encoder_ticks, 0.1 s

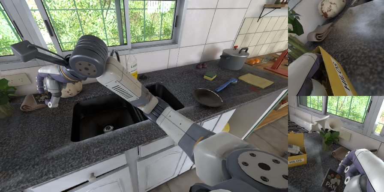R joints 66 12 -36 115 47 -93 61, 518 51 259, 6 55 -83, 95 23 23, 22, tips 16 20 107, 17 70 107, 6 45 63, -10 43 56, -22 42 51. L joints 77 57 -81 61 120 -49 -52, 682 393 9, 14 -12 -98, -74 64 -18, 29, tips 16 -17 107, 17 -76 108, 6 -45 63, -10 -43 56, -22 -42 51. Torso joints 689. Base. Camera 123 -47 484, 66 -43 -61, -55 -84 0
2798,2188,1643,3355,2582,988,2748,22,16,20,107,17,70,107,6,45,63,-10,43,56,-22,42,51,2920,2692,1126,2744,3415,1487,1461,29,16,-17,107,17,-76,108,6,-45,63,-10,-43,56,-22,-42,51,689,0,0,2048

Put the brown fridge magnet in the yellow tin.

2798,2189,1644,3356,2582,988,2748,7,16,28,104,18,60,104,6,45,63,-11,42,56,-22,42,51,2953,2701,1131,2759,3395,1459,1494,28,16,-18,107,17,-75,108,6,-45,63,-11,-43,56,-22,-42,51,689,0,0,2048
